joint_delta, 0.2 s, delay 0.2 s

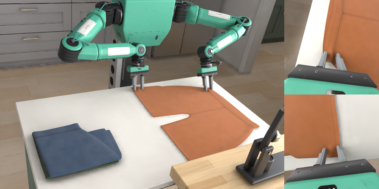R joints 78 45 -101 141 -130 87 -82, 399 -151 17, 33 0 -95, 2 -100 1, 35. L joints 85 59 -107 131 45 -71 83, 508 248 18, 47 2 -88, 2 -100 -1, 30. Torso joints 562. Base. Camera 1687 -862 885, -74 42 -53, 43 90 12

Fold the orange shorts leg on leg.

R499495500497503501501495 L497495500498499499505498 B500500500
